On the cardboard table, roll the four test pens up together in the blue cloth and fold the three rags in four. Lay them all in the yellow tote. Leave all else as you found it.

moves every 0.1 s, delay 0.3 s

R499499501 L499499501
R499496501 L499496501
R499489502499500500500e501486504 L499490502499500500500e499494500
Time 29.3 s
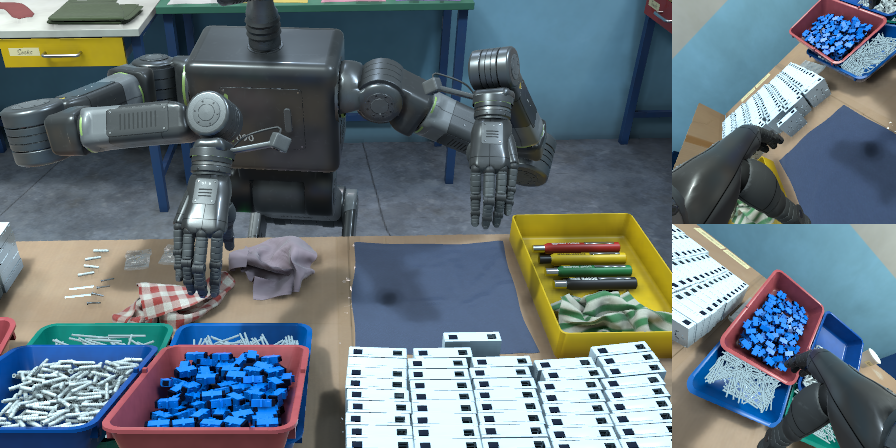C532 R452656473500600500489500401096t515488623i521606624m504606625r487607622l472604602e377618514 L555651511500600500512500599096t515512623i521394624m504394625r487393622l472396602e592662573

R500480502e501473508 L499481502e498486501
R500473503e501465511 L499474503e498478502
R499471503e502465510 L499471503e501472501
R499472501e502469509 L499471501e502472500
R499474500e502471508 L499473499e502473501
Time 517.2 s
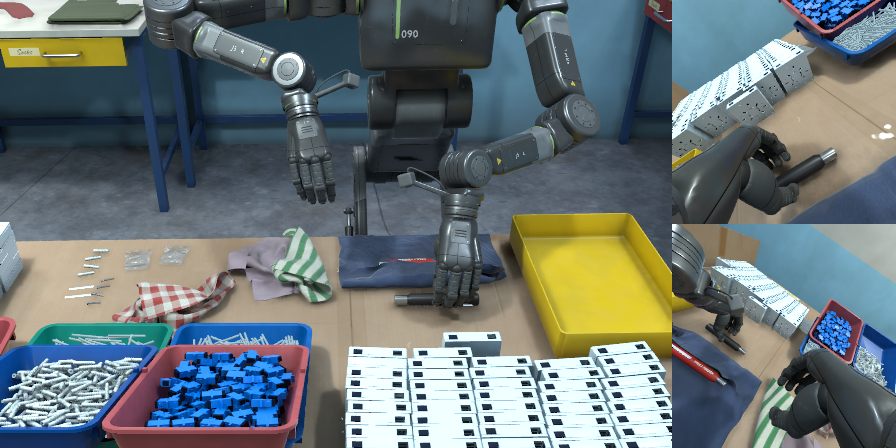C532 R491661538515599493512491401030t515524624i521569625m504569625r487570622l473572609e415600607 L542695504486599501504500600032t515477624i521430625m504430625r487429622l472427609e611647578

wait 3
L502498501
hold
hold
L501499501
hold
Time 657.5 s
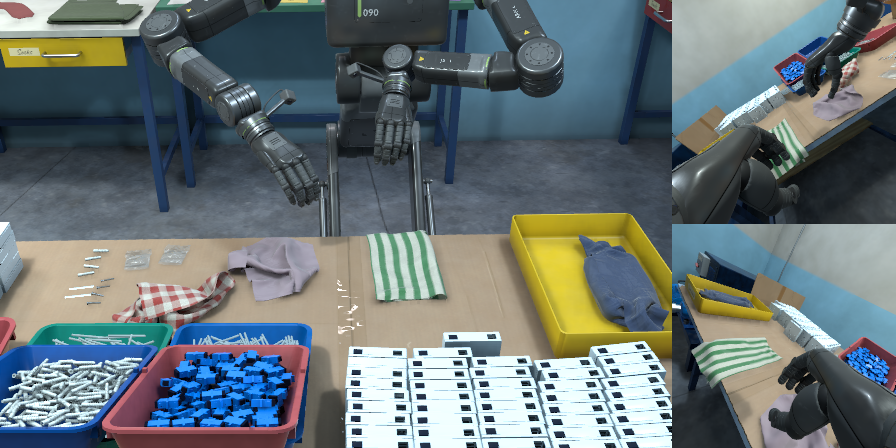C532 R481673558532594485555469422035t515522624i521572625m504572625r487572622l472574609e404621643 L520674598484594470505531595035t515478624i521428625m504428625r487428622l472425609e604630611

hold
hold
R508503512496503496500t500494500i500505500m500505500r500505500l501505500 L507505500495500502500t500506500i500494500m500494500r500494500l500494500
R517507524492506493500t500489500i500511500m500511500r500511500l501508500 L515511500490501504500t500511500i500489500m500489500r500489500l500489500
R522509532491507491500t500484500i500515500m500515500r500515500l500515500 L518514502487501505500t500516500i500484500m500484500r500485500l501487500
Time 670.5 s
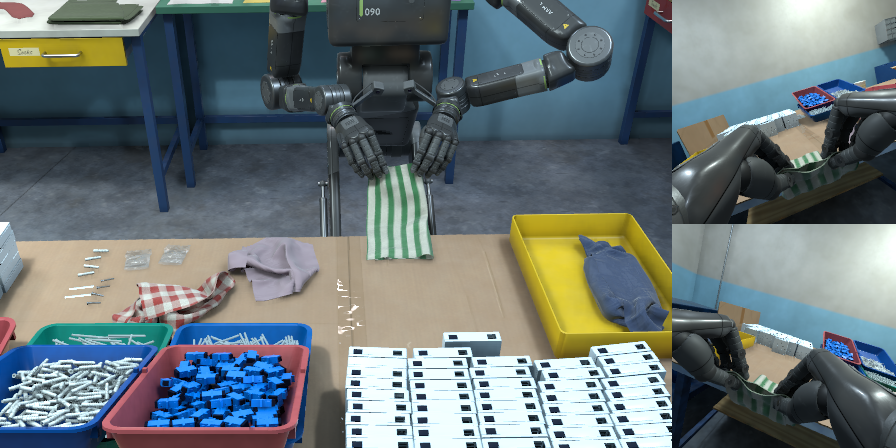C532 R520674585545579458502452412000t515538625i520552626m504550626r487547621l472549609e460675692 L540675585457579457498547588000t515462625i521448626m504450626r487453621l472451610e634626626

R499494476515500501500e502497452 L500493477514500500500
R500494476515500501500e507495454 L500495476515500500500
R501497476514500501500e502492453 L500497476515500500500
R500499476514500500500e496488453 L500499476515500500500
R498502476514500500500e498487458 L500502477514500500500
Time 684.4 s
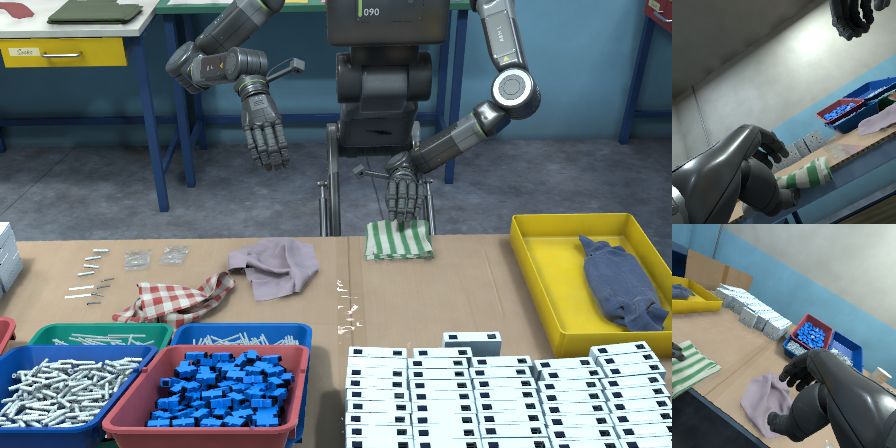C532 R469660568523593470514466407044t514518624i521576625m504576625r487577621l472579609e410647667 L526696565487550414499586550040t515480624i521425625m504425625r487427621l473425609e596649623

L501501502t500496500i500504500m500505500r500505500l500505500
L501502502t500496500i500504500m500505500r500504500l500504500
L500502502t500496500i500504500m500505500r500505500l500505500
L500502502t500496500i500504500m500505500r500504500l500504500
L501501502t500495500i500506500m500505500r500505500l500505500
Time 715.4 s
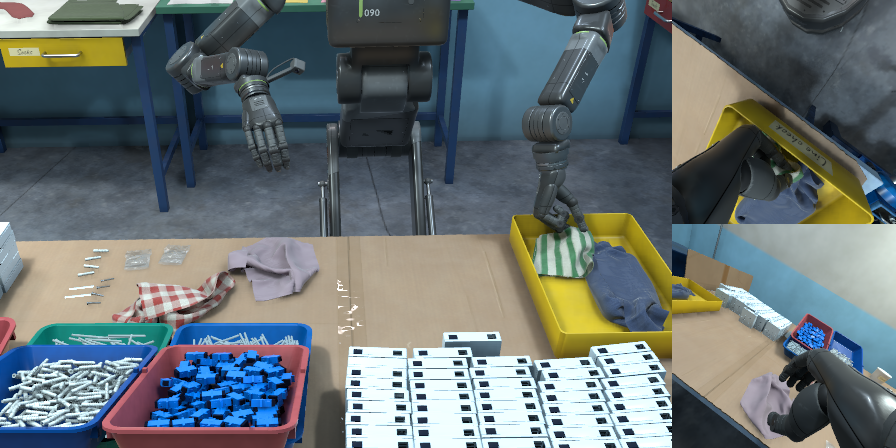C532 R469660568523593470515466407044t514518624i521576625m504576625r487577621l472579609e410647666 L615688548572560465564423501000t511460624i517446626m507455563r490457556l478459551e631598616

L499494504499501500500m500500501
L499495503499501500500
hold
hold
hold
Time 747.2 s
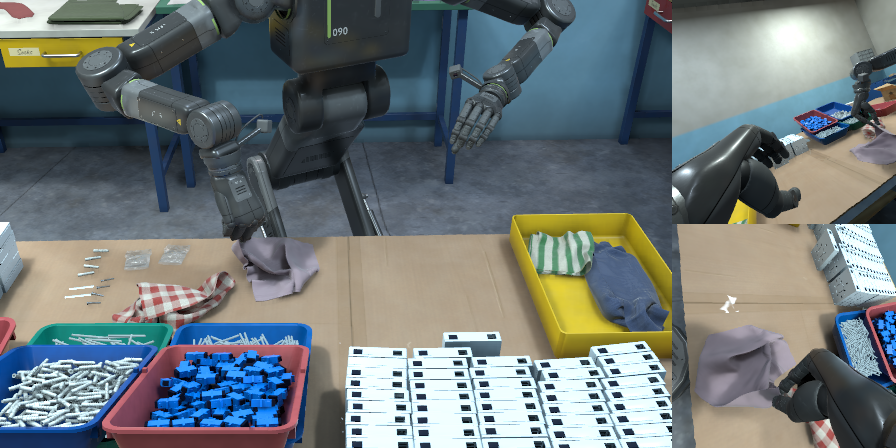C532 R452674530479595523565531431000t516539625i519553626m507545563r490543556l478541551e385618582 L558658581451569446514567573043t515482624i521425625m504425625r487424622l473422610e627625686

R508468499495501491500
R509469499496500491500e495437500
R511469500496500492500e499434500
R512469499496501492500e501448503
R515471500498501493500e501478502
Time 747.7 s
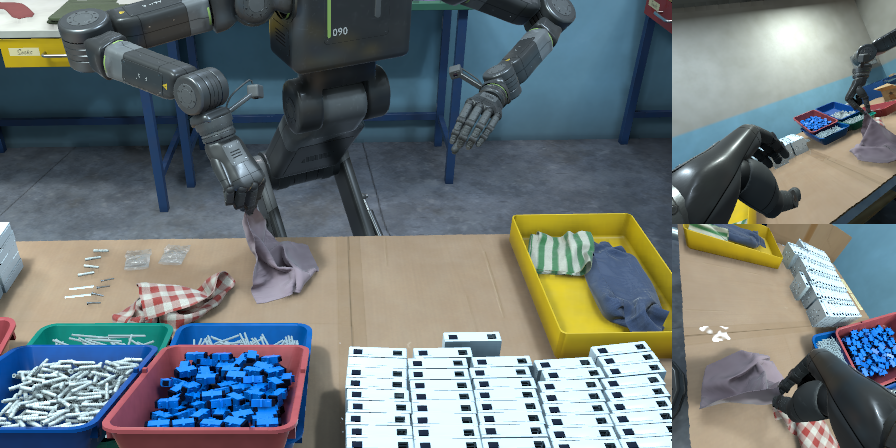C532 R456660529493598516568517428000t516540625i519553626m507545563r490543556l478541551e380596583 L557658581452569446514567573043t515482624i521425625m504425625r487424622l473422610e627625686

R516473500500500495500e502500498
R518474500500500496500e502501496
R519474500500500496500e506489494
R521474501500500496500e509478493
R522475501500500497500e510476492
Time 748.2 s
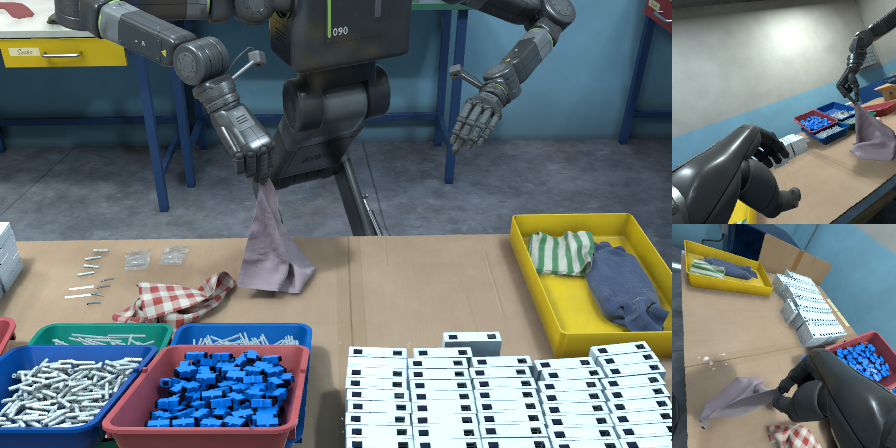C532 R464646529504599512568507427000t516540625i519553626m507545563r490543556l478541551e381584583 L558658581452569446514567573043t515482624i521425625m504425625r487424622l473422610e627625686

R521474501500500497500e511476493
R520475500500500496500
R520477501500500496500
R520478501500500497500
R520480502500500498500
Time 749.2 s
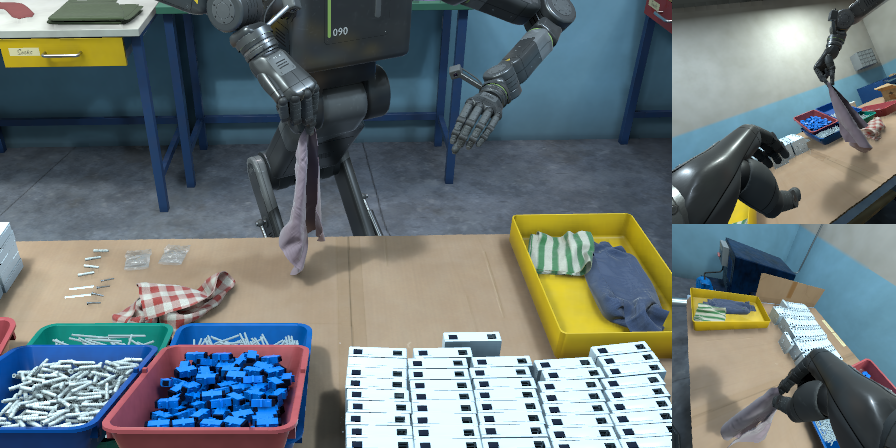C532 R485623530513599511569499427000t516540625i519553626m507545563r490543556l478541551e393561577 L558658581452569446514567573043t515482624i521425625m504425625r487424622l473422610e627625686

R520484503499500498500
R520484504
R519485504499500499500
R518486503499500499500
R515489502
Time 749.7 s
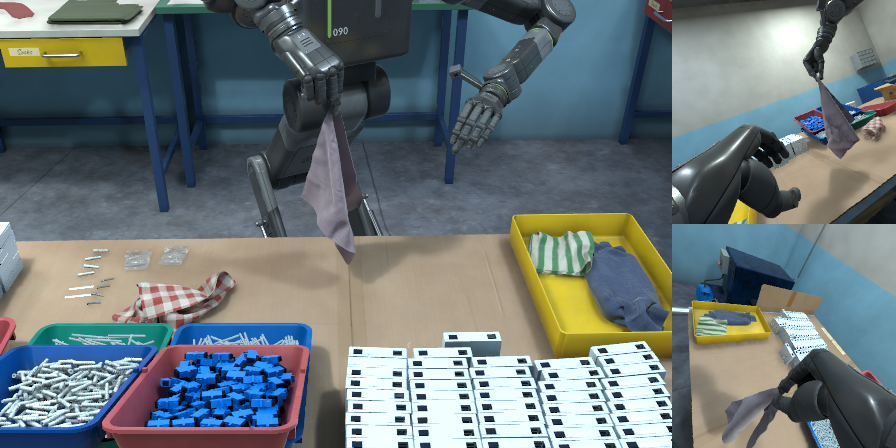C532 R497614532515598509569496427000t516540625i519553626m507545563r490543556l478541551e401552575 L558658581452569446514567573043t515482624i521425625m504425625r487424622l473422610e627625686

R512491502
R510493502499500499500
R509494502
R508495502
R508495501500500499500
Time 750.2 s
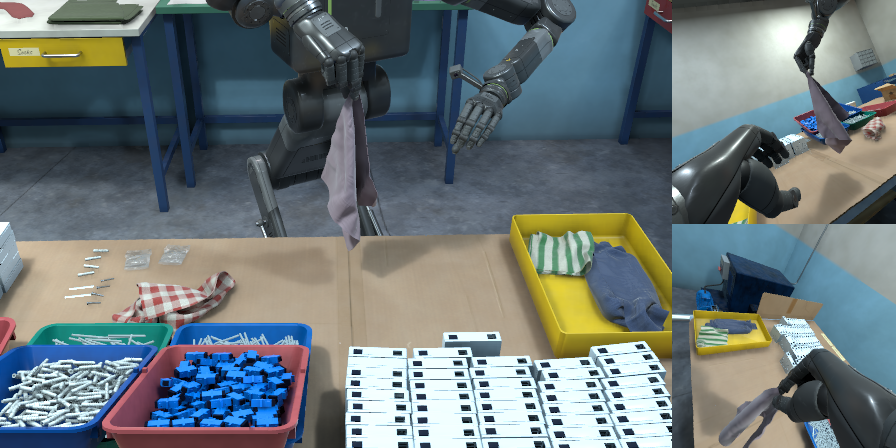C532 R504610533516598508569494427000t516540625i519553626m507545563r490543556l478541551e407546575 L558658581451569446514567573043t515482624i521425625m504425625r487424622l473422610e627625686

R505497501
hold
hold
hold
hold
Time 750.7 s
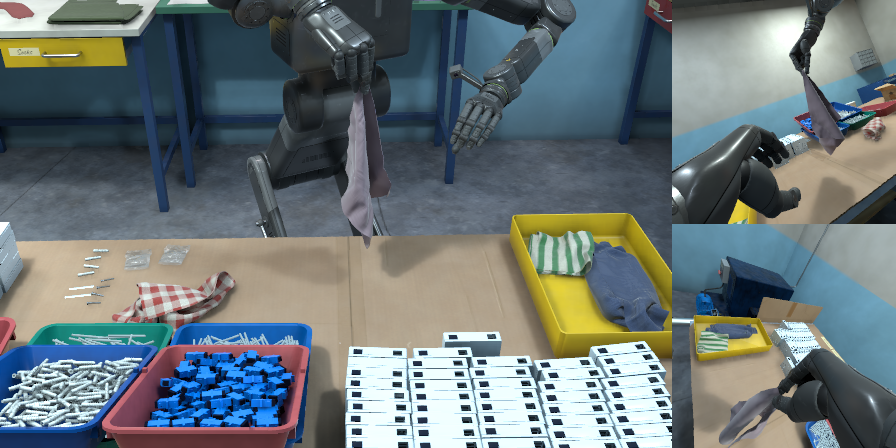C532 R506608534517598507569494428000t516540625i519553626m507545563r490543556l478541551e409544574 L558658581451569446514567573043t515482624i521425625m504425625r487424622l473422610e627625686

hold
hold
hold
hold
hold
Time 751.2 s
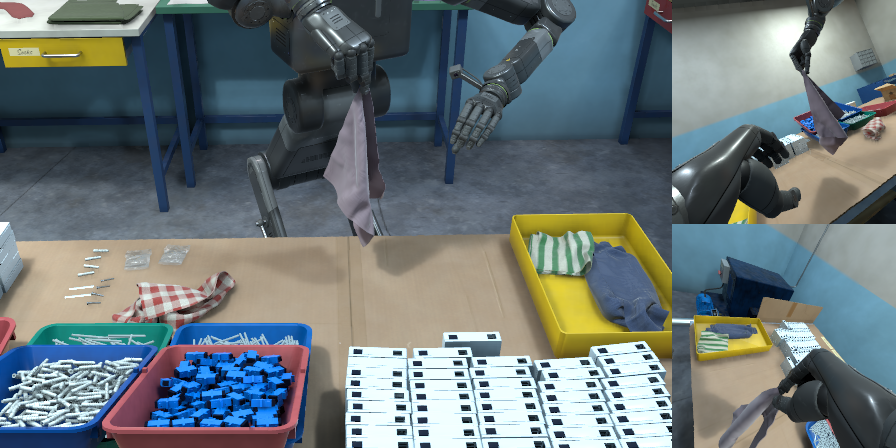C532 R506608534517598507569494428000t516540625i519553626m507545563r490543556l478541551e409544574 L558658581451569446514567573043t515482624i521425625m504425625r487424622l473422610e627625686

hold
hold
hold
hold
hold
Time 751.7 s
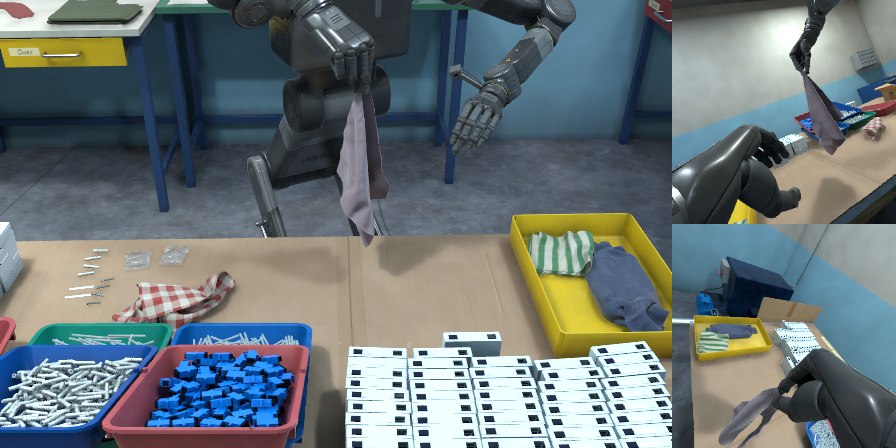C532 R506608534517598507569494428000t516540625i519553626m507545563r490543556l478541551e409544574 L558658581451569446514567573043t515482624i521425625m504425625r487424622l473422610e627625686

hold
hold
hold
hold
hold
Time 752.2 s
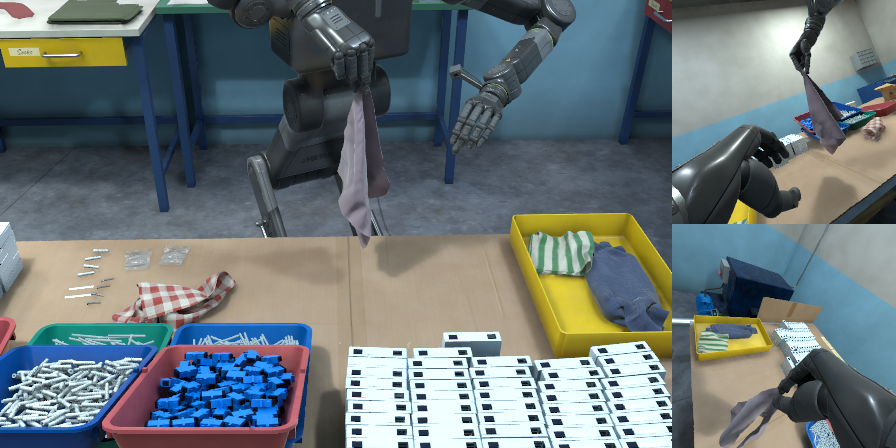C532 R506608534517598507569494428000t516540625i519553626m507545563r490543556l478541551e409544574 L558658581451569446514567573043t515482624i521425625m504425625r487424622l473422610e627625686

hold
hold
hold
hold
hold
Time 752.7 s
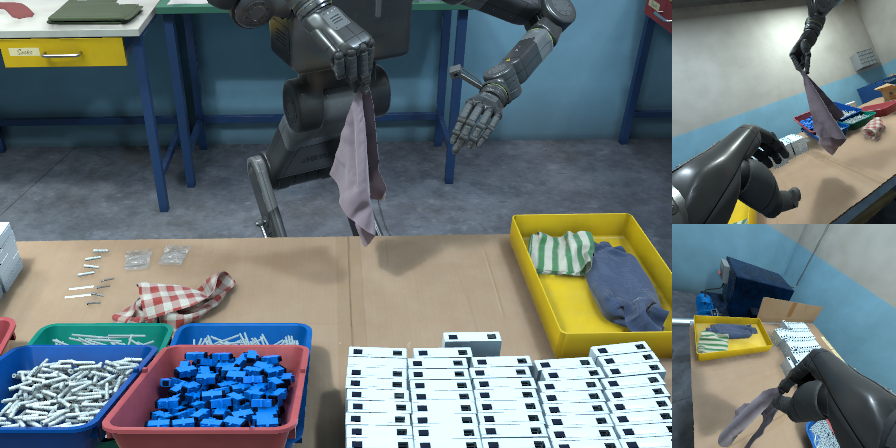C532 R506608534517598507569494428000t516540625i519553626m507545563r490543556l478541551e409544574 L558658581451569446514567573043t515482624i521425625m504425625r487424622l473422610e627625686

hold
hold
hold
hold
hold
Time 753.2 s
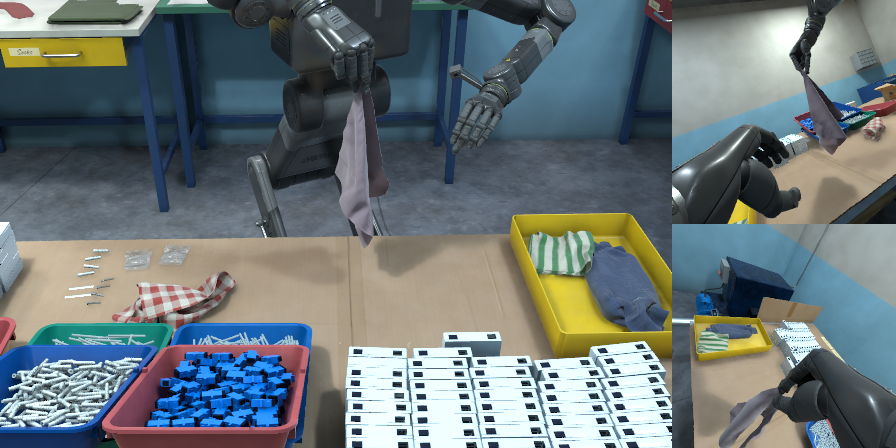C532 R506608534517598507569494428000t516540625i519553626m507545563r490543556l478541551e409544574 L558658581451569446514567573043t515482624i521425625m504425625r487424622l473422610e627625686

hold
hold
hold
hold
hold
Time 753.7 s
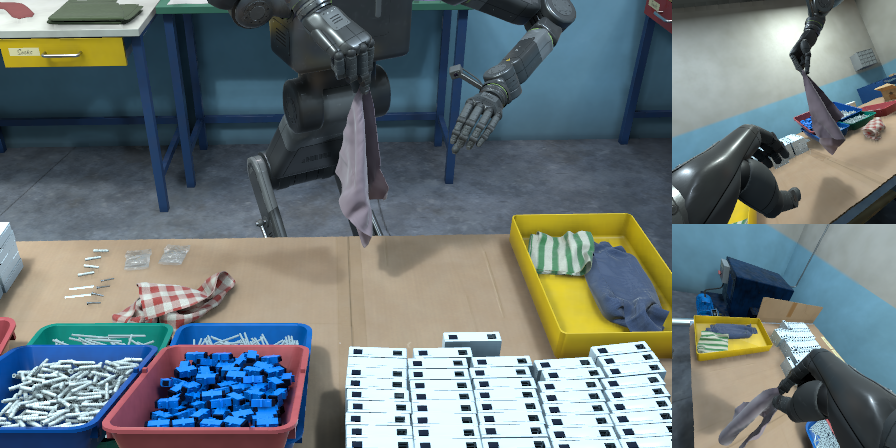C532 R506608534517598507569494428000t516540625i519553626m507545563r490543556l478541551e409544574 L558658581451569446514567573043t515482624i521425625m504425625r487424622l473422610e627625686

hold
hold
hold
hold
hold
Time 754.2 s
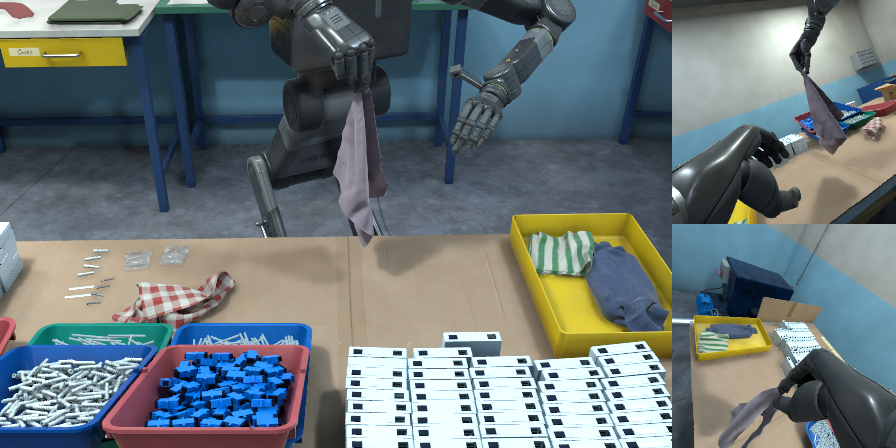C532 R506608534517598507569494428000t516540625i519553626m507545563r490543556l478541551e409544574 L558658581451569446514567573043t515482624i521425625m504425625r487424622l473422610e627625686

hold
hold
hold
hold
hold
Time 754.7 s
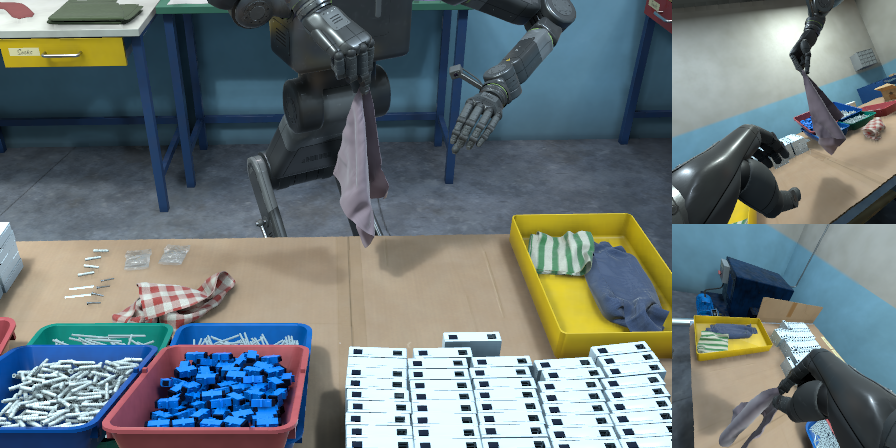C532 R506608534517598507569494428000t516540625i519553626m507545563r490543556l478541551e409544574 L558658581451569446514567573043t515482624i521425625m504425625r487424622l473422610e627625686

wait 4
Lt500504501i499494501m500506497r500502499
Lt500514502i498483502m500519485r501517491l501508499
Lt501520501i496478500m501529467r502532473l505530487
Lt501521499i496480498m502524460r502531456l506537468
Lt500517497i496487497m502512470r502517457l505527456
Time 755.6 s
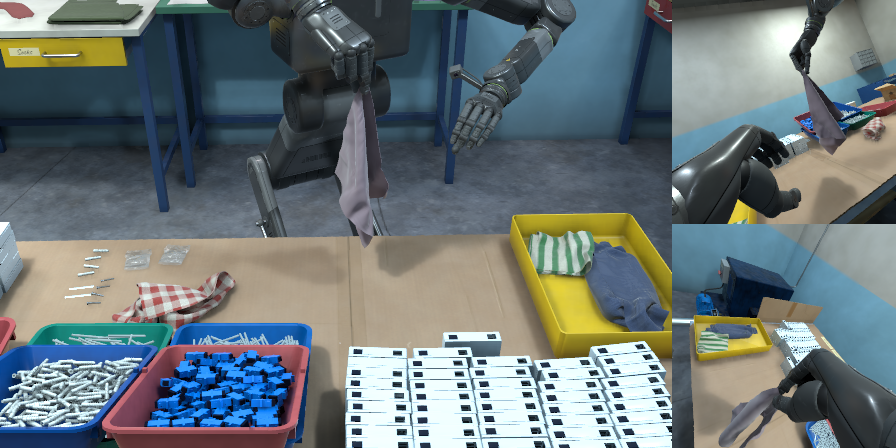C532 R506608534517598507569494428000t516540625i519553626m507545563r490543556l478541551e409544574 L558658581451569446514567573047t515487625i520417627m504433620r488430619l473424609e627625686

Li498492498m501501484r501504477l501509465
Lm500500492l500500483
Lr500500498
L499499496501501501500t500497501i500504501r500499496l501500498
L496496486505504502500t500491501i500509501
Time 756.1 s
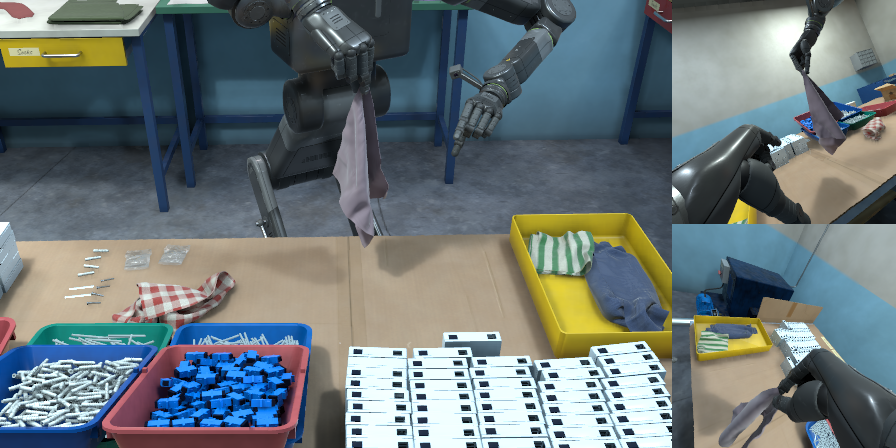C532 R506608534517598507569494428000t516540625i519553626m507545563r490543556l478541551e409544574 L558658581451569446514567573071t515511623i515396624m506456576r490460570l478461561e627625686

L494494476509507504500t500489501i500512501
L494492470511509505500t500488500r500500499
L493492469511509505500t500489500
L493491468511509505500t500489500i500506499
L492491468511509505500t500488500i500509499
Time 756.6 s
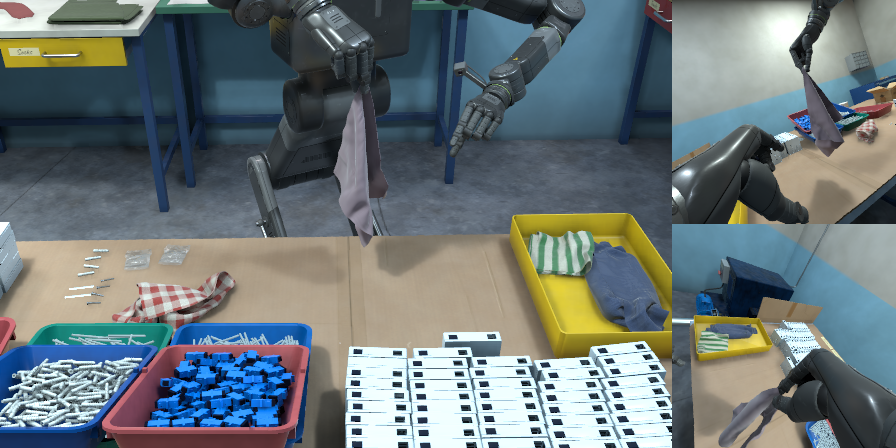C532 R506608534517598507569494428000t516540625i519553626m507545563r490543556l478541551e409544574 L555657573444571458517560578052t515500625i515410627m506457575r490460566l479461560e631620673

L492491469511509505500t500489500i500510500
L492492469511509505500t500490500i500511500e494483455
L491493469512509506500t500499500i500503500m500500499e490487456
L489495471511508506500t500493499i500509499m500500497r500500498l500499498
L485498474511508505500t500499500i500503500m501500500r499500500l500499500
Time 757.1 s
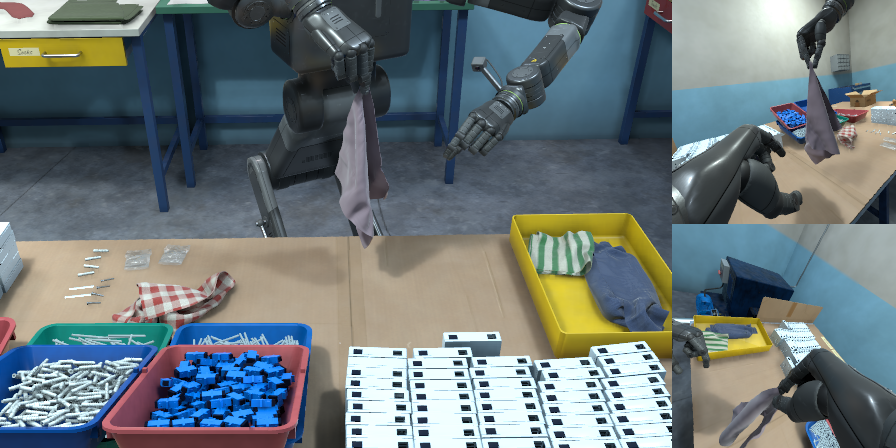C532 R506608534517598507569494428000t516540625i519553626m507545563r490543556l478541551e409544574 L551653557432571482525545586029t515483625i515421626m506457575r490460566l479461560e630610649

L481502477511508505500t500497500i500504500m500500501r499500500
L477504479511507505500t501491498i501510498m500500499r500500498l500500499
L476506480511507506500t499500500i500499500m500500501r501500500l500501500
L475506481511507506500t499502500i499497500m500500501
L475506482511507505500t499505501
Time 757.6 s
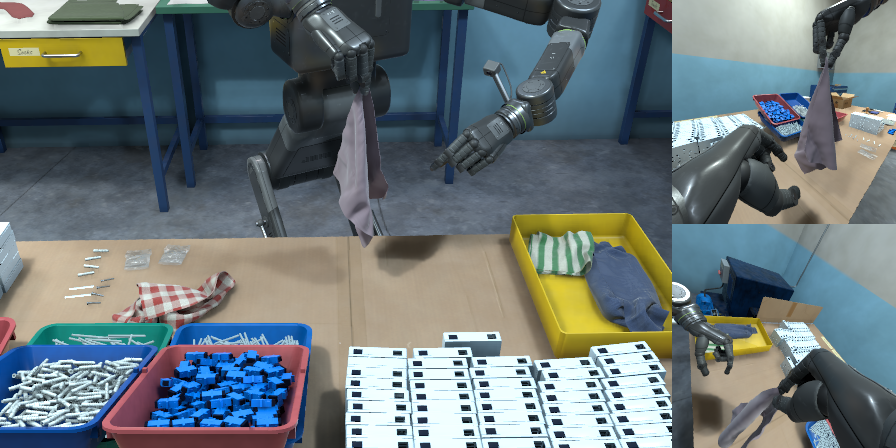C532 R506609533517598508569494428000t516540625i519553626m507545563r490543556l478541551e409544574 L542653545425565507534530589020t515478624i516430625m506457574r490460565l479460559e621609628

L475507482512507505500
L477506483511506505500
L485504489506504503500
hold
L501499501500500500500
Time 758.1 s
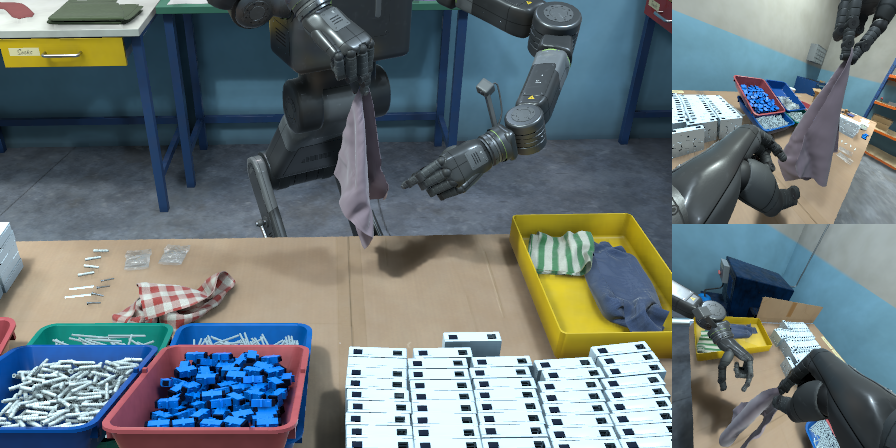C532 R506608533517598508569494428000t516540625i519553626m507545563r490543556l478541551e409544574 L529656536421554530544515589023t515480624i515427625m506457575r491460566l479461559e605612611

hold
hold
hold
hold
hold
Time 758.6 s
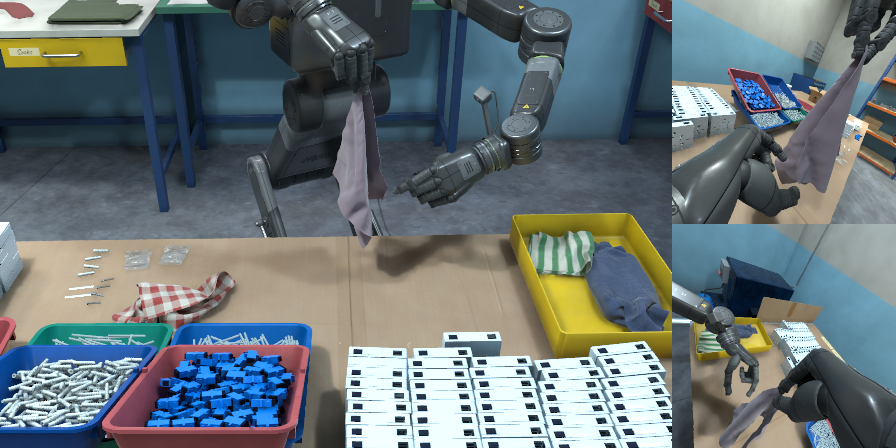C532 R506608534517598507569494428000t516540625i519553626m507545563r490543556l478541551e409544574 L528656535421553532545514588024t515480624i515427625m506457575r491460566l479461559e603613609

hold
hold
hold
hold
hold
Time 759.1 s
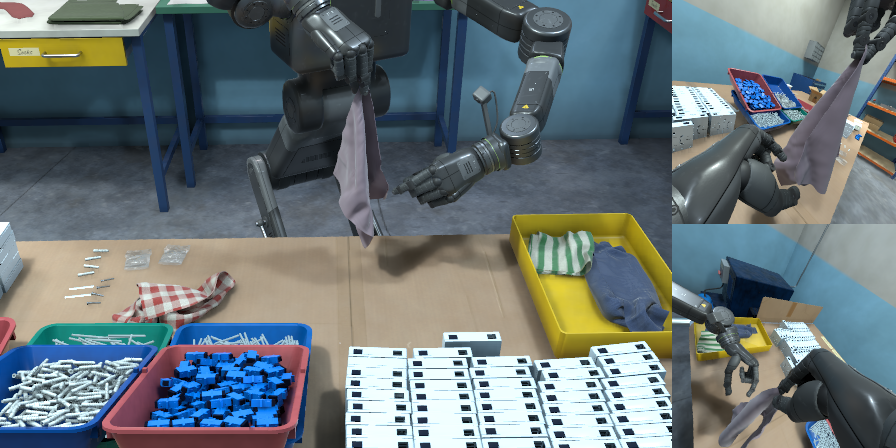C532 R506608533517598508569494428000t516540625i519553626m507545563r490543556l478541551e409544574 L528656535421553532545514588024t515480624i515427625m506457575r491460566l479461559e603613609

L493503503t500498500
L486506504t501493499i501505499m500500499r500500499l500499499
L482509506t500498500i500501500m500499500r499500500l500499500
L485509507t500497500i500502500m500500499
L486509507t501493499i501506500m500500498r500500499l501500499
L488508506t500497500i500503500m500500501r500500501l501500501
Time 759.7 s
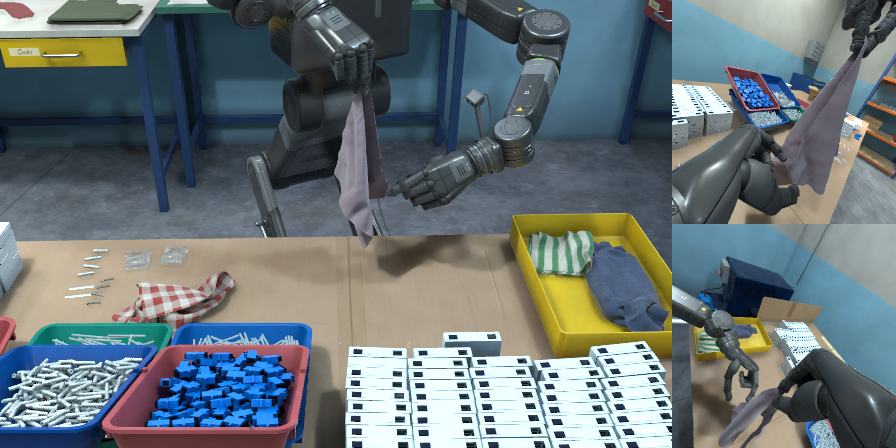C532 R506608533517598508569494428000t516540625i519553626m507545563r490543556l478541551e409544574 L523659536421553532545514588018t515476624i515429625m506456574r490460565l478461559e601614608

L490505505t500501500i500499500m500500501
L493503504t500497500i500503500m500500501r500499500l500500501
L497501503t500501500i499500500r501500500
L499500502t500497500i500503500r500500499
Lt500491498i501509498m500500497r500500497l500500498
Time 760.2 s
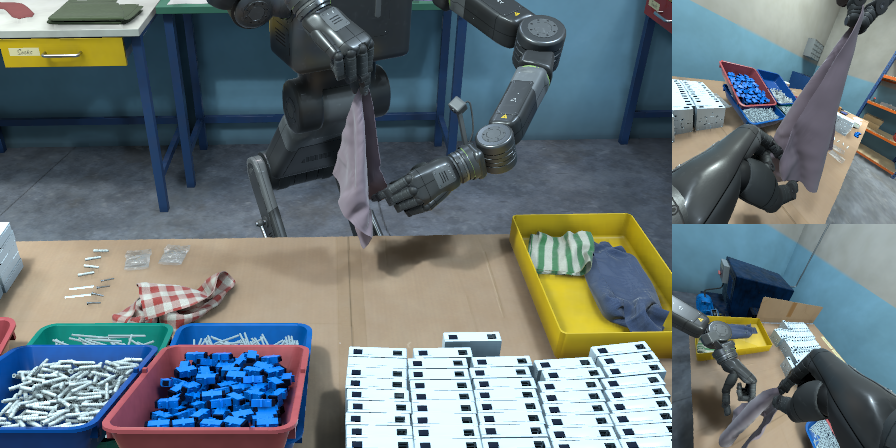C532 R506608533517598508569494428000t516540625i519553626m507545563r490543556l478541551e409544574 L517663538421553532545514588013t515472624i516433625m506457574r490459566l479461560e600617608

Lt500502500i500500501m500500501r499500500l500501500
Lm500500501r500500501
Li499495501l500500501
hold
hold
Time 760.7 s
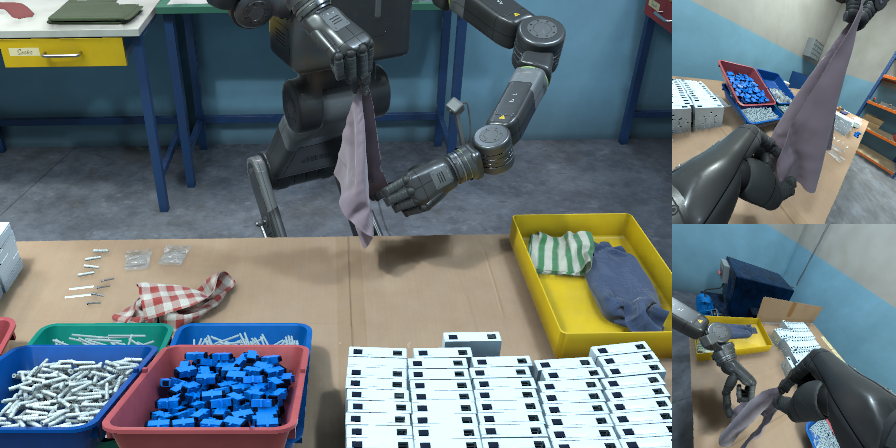C532 R506608533517598508569494428000t516540625i519553626m507545563r490543556l478541551e409544574 L517663538421553532545514588011t515471624i516434626m507457574r490460565l479461559e600617608

hold
L501498502
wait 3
L501499501499500501500i500501500
L502498501t500495499i500505499m500500499r500500499l501500499
Lt500499500i500502500m499500500r500500501l501500500
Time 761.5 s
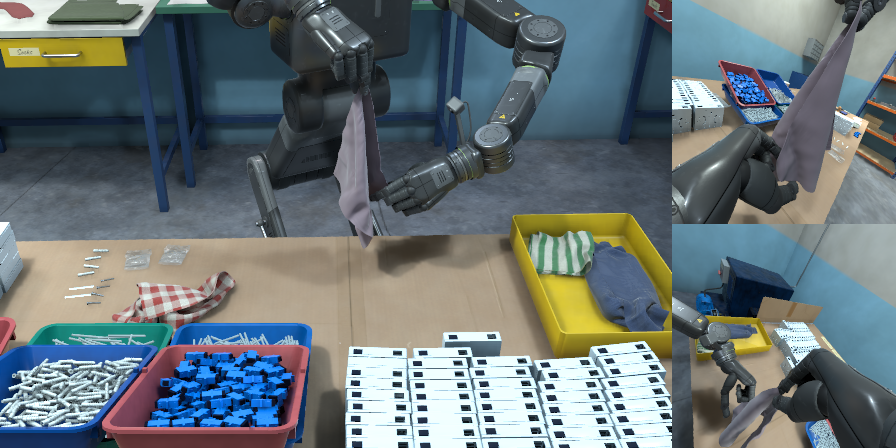C532 R506608533517598508569494428000t516540625i519553626m507545563r490543556l478541551e409544574 L517663539421553532545514588014t515474624i515433625m507457574r490460566l478461560e600617608

Lt500497500i500504500
L500499501t500498501m500500501r500500501
hold
Lt499500500
Lt500495499i501506499m500500498r500500498l500500499
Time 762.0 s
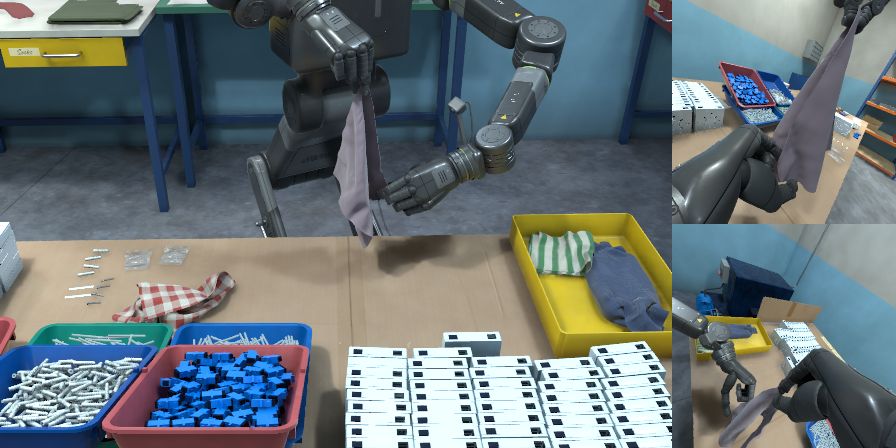C532 R506608533517598508569494428000t516540625i519553626m507545563r490543556l478541551e409544574 L517663539421552531545515588009t515471624i515437625m506457574r490460566l479461560e600617609

Lt500496500i500503500m500499500r500500499l499500500
Lt500497499i500502499m499500500l500500499
Lt500501501i500499501m500500501r500500501l500500501
Lt499500500i500501500
Lt500495499i500504499m500500499r500500499l500500499
Lt500496500i500502500m499500500r499500500l501500500
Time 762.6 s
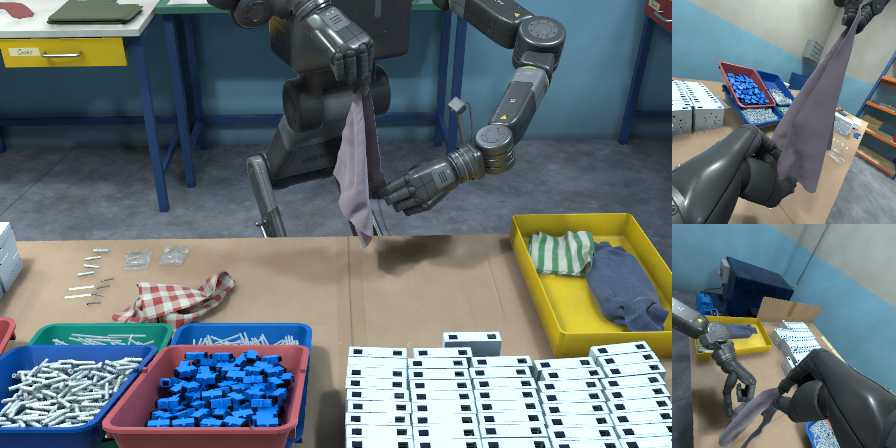C532 R506608533517598508569494428000t516540625i519553626m507545563r490543556l478541551e409544574 L517663538421552531545515588004t515467624i516441625m506456574r490460566l479461560e600618609

Lt500498500i500501500m500500499
Lt501495499i501505499m500500498r500500498l500500499
Lt500501500i500499500m500500501r501500500l500500501
Lt500497499i500503499m500500501l500500499
Lt501493498i501506498m500500498r500499498l500499498
Lt501490497i502510497r500500497l501500497
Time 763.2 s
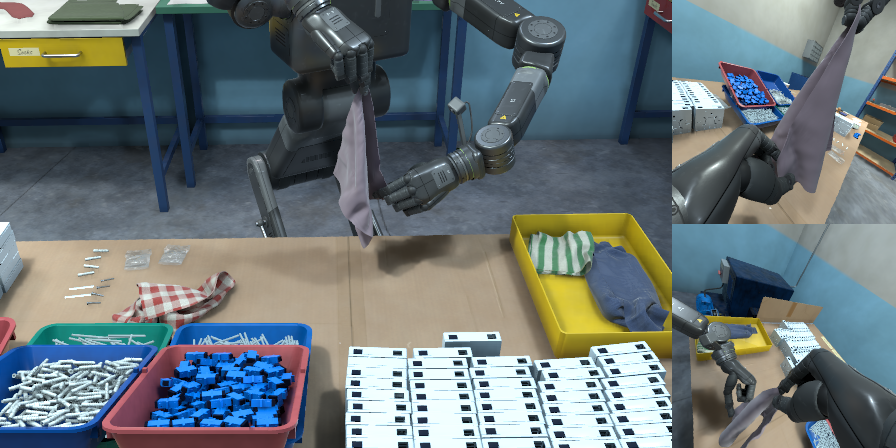C532 R506608533517598508569494428000t516540625i519553626m507545563r490543556l478541551e409544574 L517663538421552531545515588000t516462623i517446624m506456573r490460565l479461559e600618609

Lm500500497l501499497
Lt500491497m500500497r500500497
Lt500490497i501509497m500500497l500500498
Lm500500497r499500497l500500498
Lm500500497r499500497l500500498
Lt501489496i502510496m500500497l500499498
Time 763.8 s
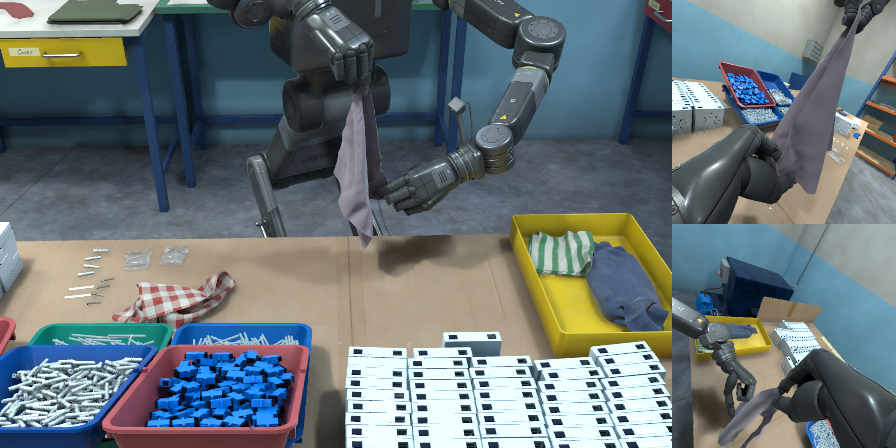C532 R506608533517598508569494428000t516540625i519553626m507545563r490543556l478541551e409544574 L517663538421552531545515588000t516461623i517447624m506456569r491459561l479460555e600618609

Lm500500497r500499498l500499498
Lm500500497r500499498l500499498
Li501510496m500499498
Lm500499498r500499499l500499499
hold
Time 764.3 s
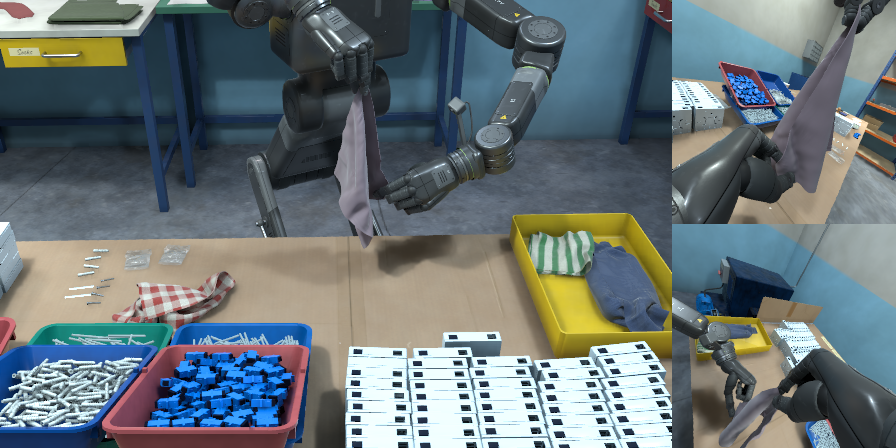C532 R506608533517598508569494428000t516540625i519553626m507545563r490543556l478541551e409544574 L517663538421552531545515588000t516461624i518447625m506456565r490459558l478459552e600618609

Lr500498499
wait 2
R499500498499499500500 L505496505499495497500
R497502496499498500500 L510493509499490494500
R496504494500497500500 L513491512498487493500
R496504495500497500500 L512492512498488493500
R496503494500497500500 L511492511498488493500
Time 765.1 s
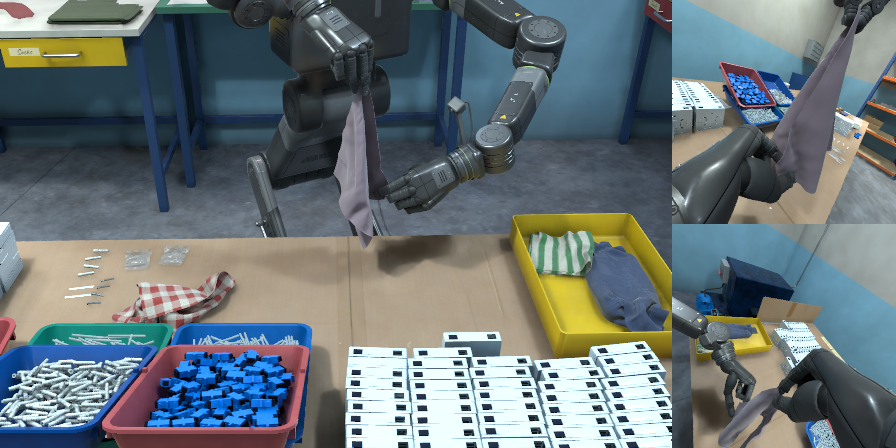C532 R505609532517598507569493428000t516540625i519553626m507545563r490543556l478541551e409545574 L518662539421555528541514590000t516461624i517447625m506455563r490457556l478458551e605614611

R496503494499497500500 L511491511498488493500
R496504494499496500500 L510492512498487492500
R496504494499496500500 L510492511498488492500
R497504493500496500500 L507491511499488492500e501462501
R498505493500497500500 L506491511500488492500
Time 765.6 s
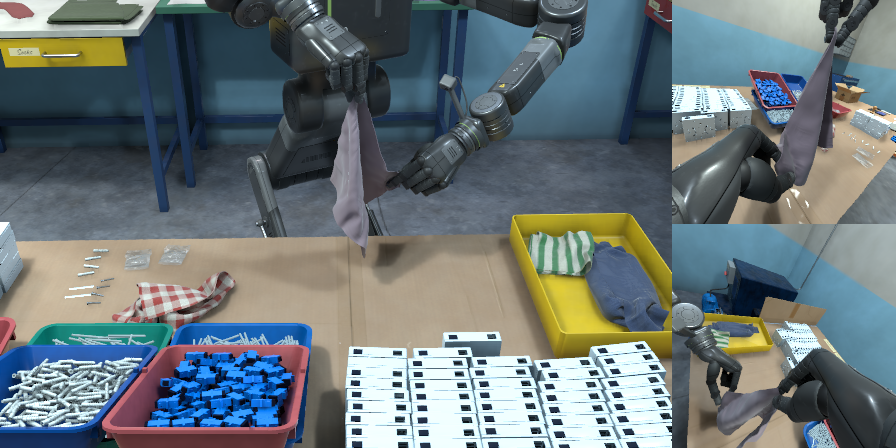C532 R503612529517598508574493433000t516540625i519553626m507545563r490543556l478541551e406550571 L525659544425566506520513597000t516461624i517447625m506455563r490457556l478458551e614600617

R499506493500496500500 L503491512501488492500
R500506493499496501500 L501491511501488492500e492470496
R501506492499496501500 L500490511501488491500e491473497
R501507493499496500500 L500490512501488491500e492479497
R501506493500496500500 L501490511501488492500e492481497
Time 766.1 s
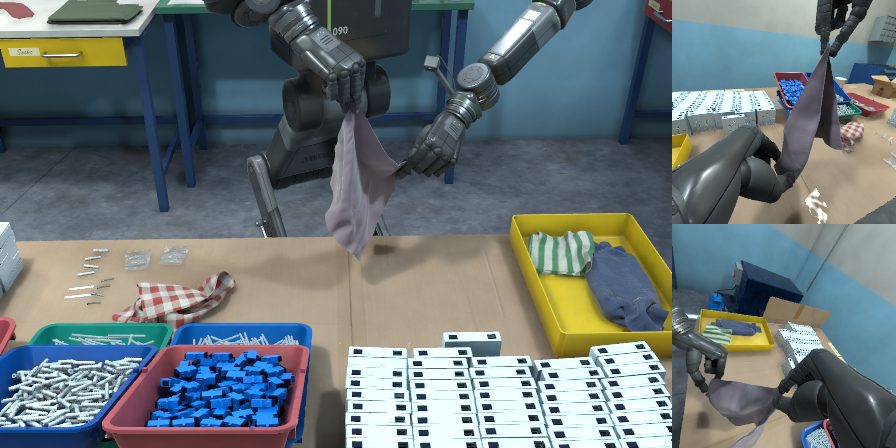C532 R502615524516598509578493438000t516540625i519553626m507545563r490543556l478541551e406555568 L528655548435576490500512599000t516461624i517447625m506455563r490457556l478458551e613582617

R500506493500496500500 L500491511501489492500e490486495
R500506492499496500500 L500490511501489491500e490491494
R501507492499496500500 L499490511501488491500e491494493
R502507493499496500500 L498491511501488492500e486490490
R502508493500496500500 L497492511501488492500
